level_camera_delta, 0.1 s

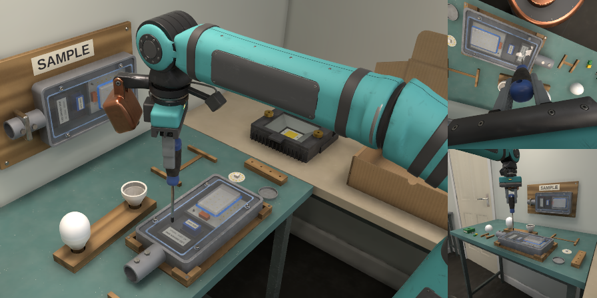R -72 515 748, 1 100 0, -9 0 -100, 31. Camera 751, 3 55 83, 100 -5 0

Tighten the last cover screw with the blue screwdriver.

R489500510499429500491
